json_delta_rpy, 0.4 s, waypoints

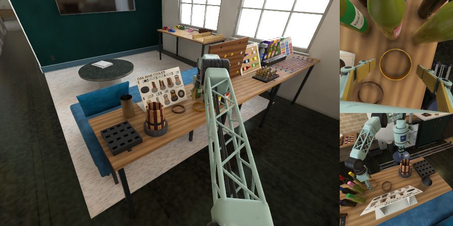R 855 -737 46, 0 -5 -100, -100 -5 0, 145. Base. Camera 51 159 810, 65 -47 -59, -59 -81 0

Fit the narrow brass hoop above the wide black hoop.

{"arm": {"position": {"x": 2.1, "y": 0.4, "z": -21.4}, "rotation": {"roll": -0.2, "pitch": 0.2, "yaw": -0.1}}, "base": {"forward": -0.1, "left": 0.2, "turn_left": 0.0}}
